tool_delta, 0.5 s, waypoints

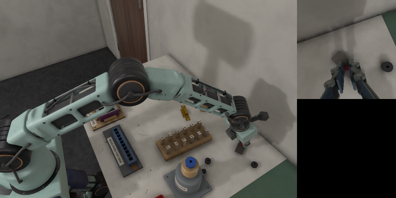R 340 742 469, 36 91 18, 43 1 -90, 12. Base. Camera 779, -4 71 70, 100 6 0

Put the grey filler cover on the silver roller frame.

R511474413498499506488 B500500500
